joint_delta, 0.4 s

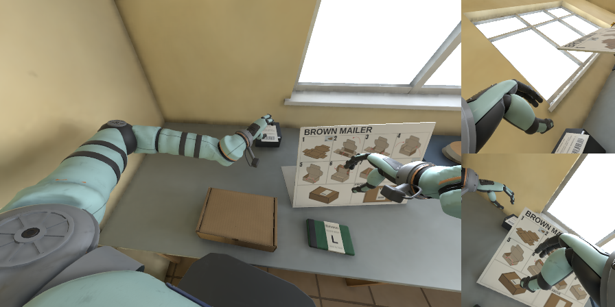R joints 36 56 -20 135 79 -97 83, 434 -167 242, 9 24 -97, 97 21 14, 52, tips 12 7 104, 18 72 106, 3 72 105. L joints 63 52 -77 107 -15 -56 122, 589 82 205, 72 -28 -64, -59 24 -77, 35, tips 13 -15 104, 18 -63 105, 4 -63 105. Torso joints 282. Base. Head 21 44. Camera 113 29 607, 60 26 -76, 36 -93 -3

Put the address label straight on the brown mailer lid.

R500500500499500500499501t500500500i500500499m500500500 L489477493462450507531498t500499500i500500500m500501500 B500500500 E501500
